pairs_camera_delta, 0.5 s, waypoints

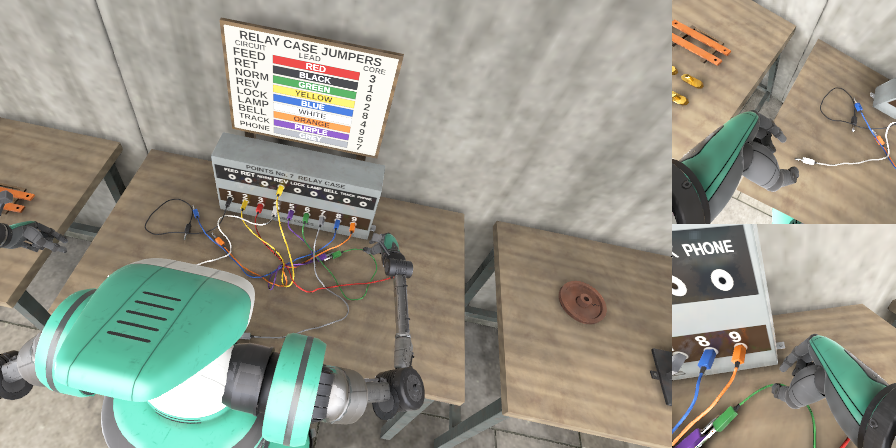R 110 71 1401, -60 12 79, 57 -63 53, 11, tips 15 29 125, 15 65 125, 6 44 74, -10 40 66, -21 39 60. L -734 54 1149, 67 45 59, 47 36 -80, 28, tips 15 -17 124, 15 -76 125, 6 -43 74, -10 -40 66, -22 -39 59. Base. Camera 2055, 11 -59 -80

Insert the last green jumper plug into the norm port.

R: position x=-5 y=+20 z=+28 grip=+1 thumb thumb_x=-1 thumb_y=+0 thumb_z=-1 index index_x=+0 index_y=+0 index_z=+0 middle middle_x=+0 middle_y=+0 middle_z=+0 ring ring_x=+0 ring_y=+0 ring_z=+0 little little_x=+0 little_y=+0 little_z=+0 | L: position x=+0 y=+0 z=+0 grip=-1 thumb thumb_x=+0 thumb_y=+0 thumb_z=+0 index index_x=+0 index_y=+0 index_z=+0 middle middle_x=+0 middle_y=-1 middle_z=+0 ring ring_x=+0 ring_y=+0 ring_z=+0 little little_x=+0 little_y=+0 little_z=+0 | base forward=+0 left=+0 turn_left=+0.0
